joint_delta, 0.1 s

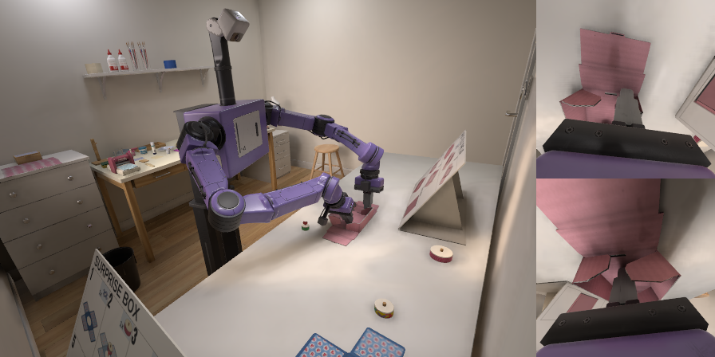R joints 51 37 108 99 -100 -63 -4, 523 -27 20, 26 50 -82, -95 27 -14, 0. L joints 74 23 91 71 -71 -86 -32, 576 66 26, 1 -18 -98, 97 -24 5, 0. Torso joints 750. Camera 666 -903 552, -43 82 -37, 90 43 -9

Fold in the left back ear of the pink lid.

R498496497489498501495501 L505464491476506500513501
